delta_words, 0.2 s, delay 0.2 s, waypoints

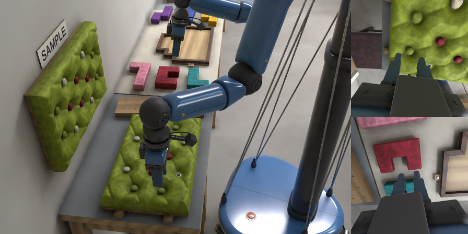R -23 766 1374, -15 99 -2, 7 3 100, 20. L -69 785 715, 0 100 0, 14 0 99, 36. Base. Camera 886, -2 63 78, 100 3 0

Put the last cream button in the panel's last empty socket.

R left 38 down 12 near 91 ccw 8 tipleft 4 L right 0 tipaway 0 B500500500
